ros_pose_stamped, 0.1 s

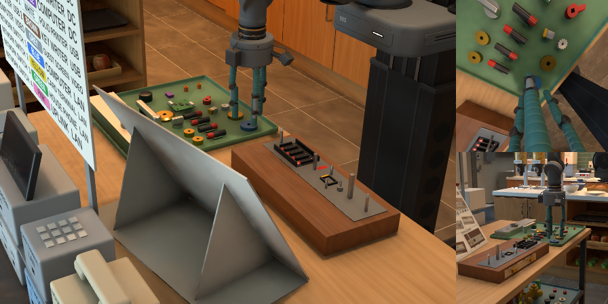R 450 7 863, 1 0 -100, -26 -97 0, 55. Camera 1228 1229 1567, -44 -75 -49, -86 50 1
pose: {position: {x: 0.4501, y: 0.0068, z: 0.8634}, orientation: {x: 0.992, y: -0.129, z: 0.003, w: 0.000}}
gripper: {position: 0.0550}

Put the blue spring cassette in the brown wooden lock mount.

pose: {position: {x: 0.4501, y: 0.0068, z: 0.8634}, orientation: {x: 0.992, y: -0.129, z: 0.004, w: 0.000}}
